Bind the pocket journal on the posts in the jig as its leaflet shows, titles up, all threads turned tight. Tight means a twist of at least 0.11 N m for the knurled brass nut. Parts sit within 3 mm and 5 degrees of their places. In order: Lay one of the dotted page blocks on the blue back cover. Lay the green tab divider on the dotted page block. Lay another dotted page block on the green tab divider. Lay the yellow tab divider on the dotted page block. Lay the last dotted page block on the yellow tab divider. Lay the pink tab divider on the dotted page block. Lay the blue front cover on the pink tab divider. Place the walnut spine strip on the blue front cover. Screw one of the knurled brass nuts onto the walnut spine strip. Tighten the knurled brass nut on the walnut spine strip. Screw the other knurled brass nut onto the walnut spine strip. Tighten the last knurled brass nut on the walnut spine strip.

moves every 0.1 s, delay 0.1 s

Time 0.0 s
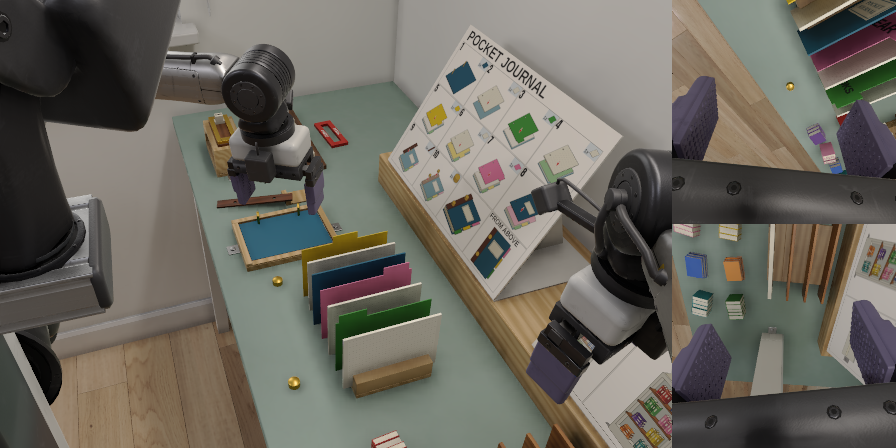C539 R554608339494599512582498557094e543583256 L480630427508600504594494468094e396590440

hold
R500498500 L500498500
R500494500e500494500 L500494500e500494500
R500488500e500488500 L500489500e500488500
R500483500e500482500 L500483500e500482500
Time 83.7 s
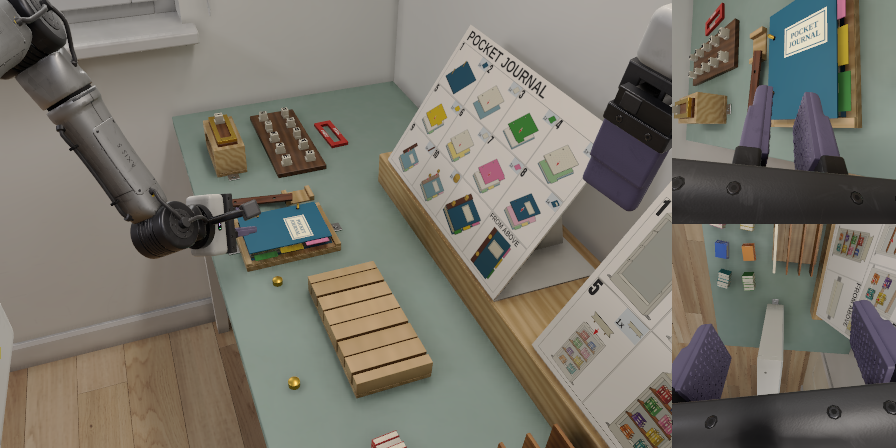C539 R554558339494599512582498557094e543533256 L462665462555550567508576436023e398570440

L504500516480501499504
L504500516480501498500
L504500516480502498503
L504500516481502499500
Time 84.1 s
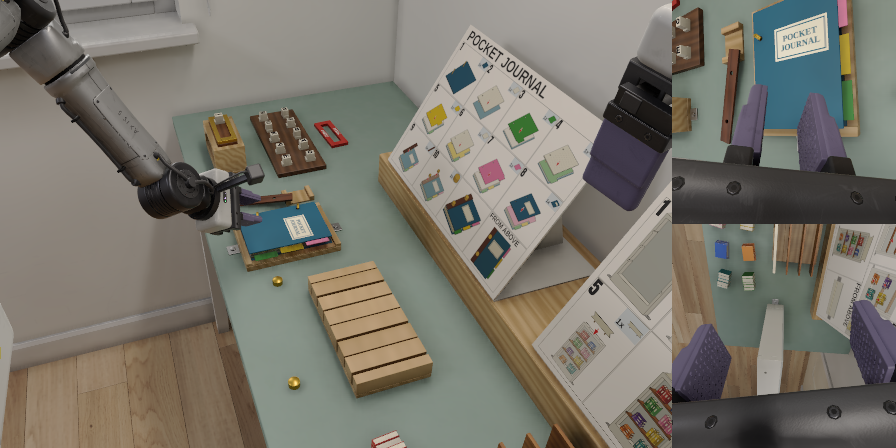C539 R554558339494599512582498557094e543533256 L464665469557566549508555417030e397564441

L504499516481502499503
L505499515481502498500
L503499512485502499500
L500500506492501500500
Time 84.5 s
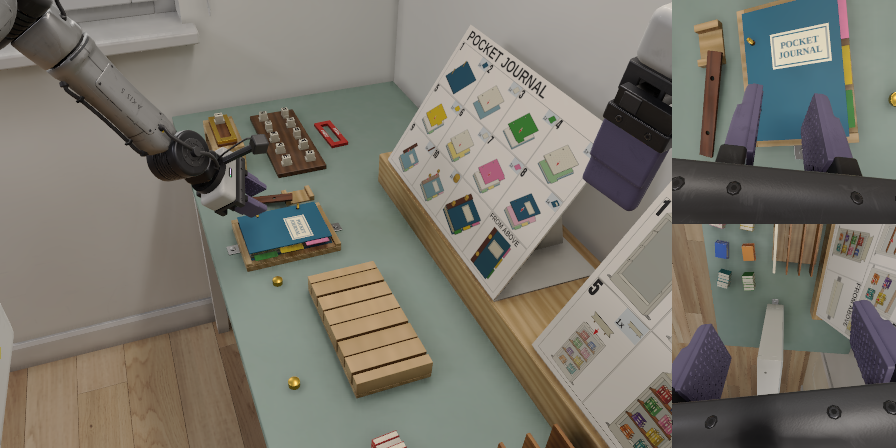C539 R554558339494599512582498557094e543533256 L466665475560574530507533406033e397563441

hold
hold
hold
hold
hold
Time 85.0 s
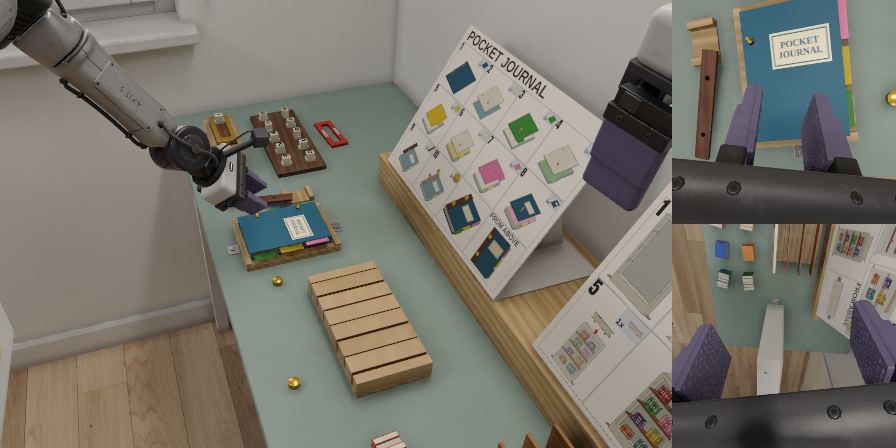C539 R554558339494599512582498557094e543533256 L465665475560575528506531405033e397563441

Le499501499
hold
Le499501499
Re499499500 Le496503498
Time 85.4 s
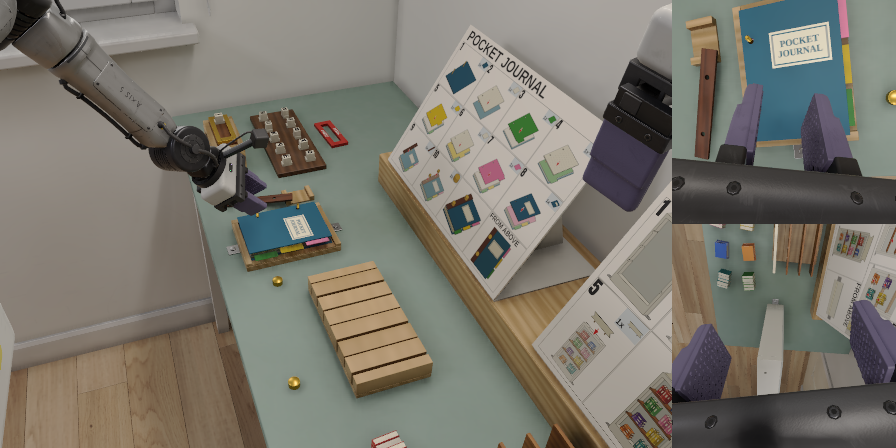C539 R554558339494599512582498557094e543533256 L465665475560575528506531405033e396563441

hold
hold
Le496503499
hold
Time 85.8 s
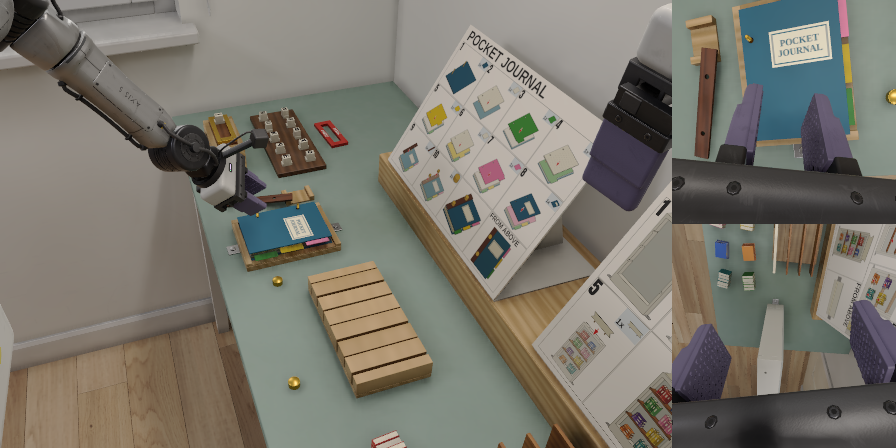C539 R554558339494599512582498557094e543533256 L466665475560575528506531405033e395564440

L501501501498500500503
L504500506493501499500
L503499512487501499506e483524491
L499499515484501500500e484530490
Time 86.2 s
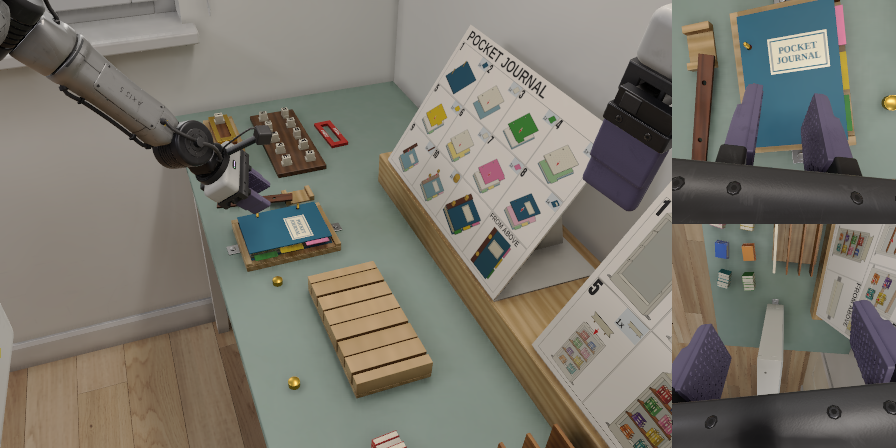C539 R554558339494599512582498557094e543533256 L466665477560577521506522403038e392569439

L502497515483501499500
L505497512486501498500
L504498508490501498500
L501500504494500499500
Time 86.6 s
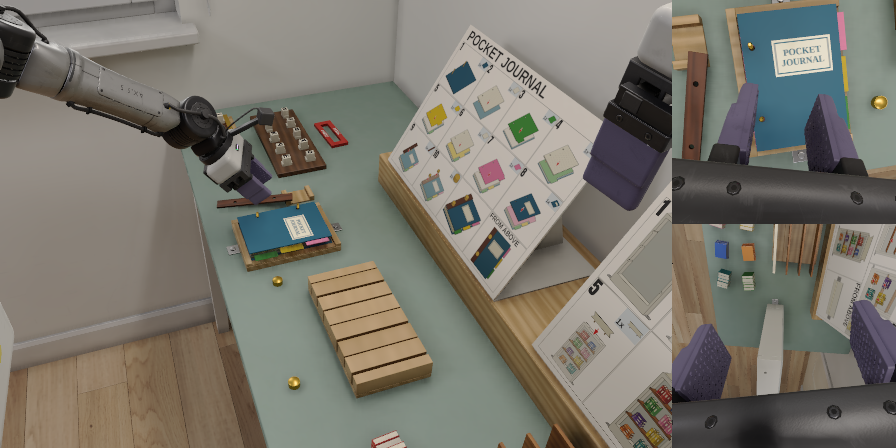C539 R554558339494599512582498557094e543533256 L467664482562579504504502400039e390579436

L500500501498500500500
L500500500
hold
hold
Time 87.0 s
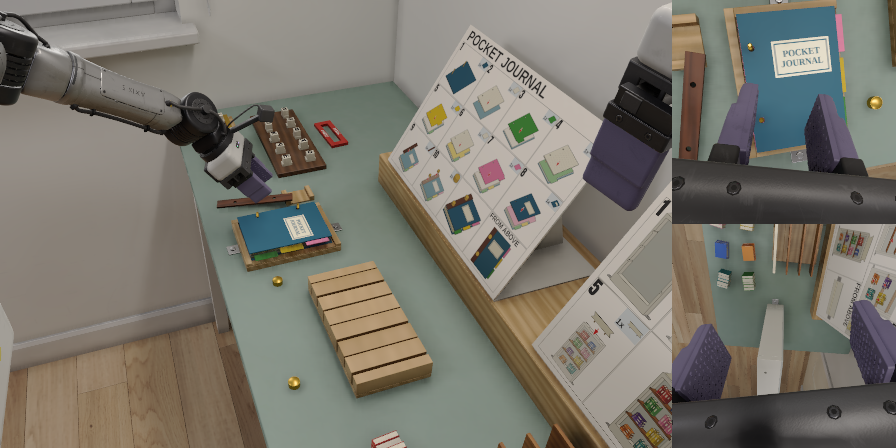C539 R554558339494599512582498557094e543533256 L467664482562579503504500400039e390580436

hold
hold
L500500501
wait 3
B500502500
B500512500
